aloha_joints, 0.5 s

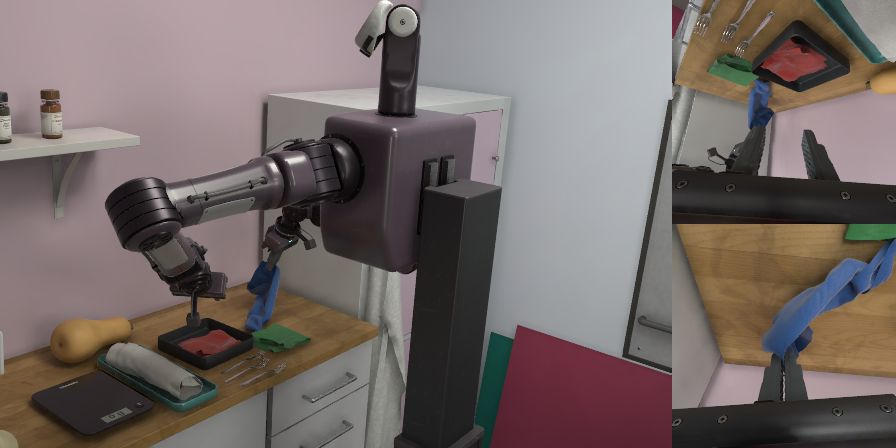R joints 17 11 0 85 -39 -74 30, 610 -251 1021, 42 -2 -91, -15 98 -9, 2. L joints 66 81 -109 126 -2 -4 60, 426 145 1093, 51 -65 -57, 79 62 0, 39. Torso joints 940. Base. Camera -739 1156 1708, 60 -75 -27, -77 -64 6
[1.153, 1.406, -1.906, 2.200, -0.034, -0.077, 1.041, 0.35, 0.302, 0.198, 0.001, 1.484, -0.684, -1.285, 0.517, 0.02, 0.940, 0.000, 0.000, 0.000]

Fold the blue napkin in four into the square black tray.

[1.183, 1.301, -1.940, 2.125, -0.032, -0.052, 1.041, 0.35, 0.213, 0.303, -0.079, 1.669, -0.731, -1.206, 0.440, 0.03, 0.941, 0.000, 0.000, 0.001]
